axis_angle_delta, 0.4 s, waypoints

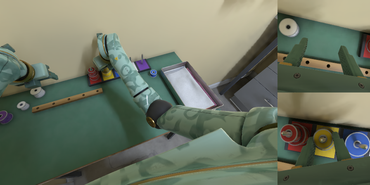R 623 -20 69, 46 18 -87, 36 -93 0, 35. L 584 228 119, 50 -1 -87, 0 -100 1, 63. Base. Head -20 57. Camera 145 -24 524, 51 -19 -84, -35 -94 0

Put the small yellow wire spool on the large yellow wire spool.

right position: 0.0 0.0 -0.2; gripper: 2.5
left position: 0.0 0.0 0.0
base: 0.0 0.0 0.0
head: -0.1 0.0
